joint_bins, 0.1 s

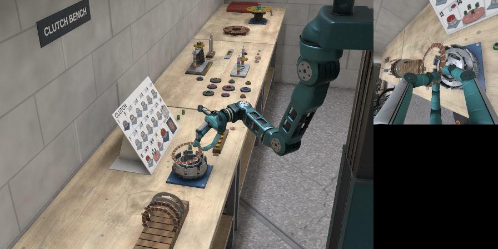R joints 52 13 89 91 -92 100, 482 -154 997, 61 48 -63, -47 -42 -78, 13, tips 0 -1 147, 19 11 153, -19 11 153. Torso joints 760. Base. Camera 304 1362 1905, 13 -87 -47, -99 -13 -2

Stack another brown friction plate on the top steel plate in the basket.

133 129 119 132 126 122 28 128 128 128 128 128 128 128 128 128 128 128 128 128
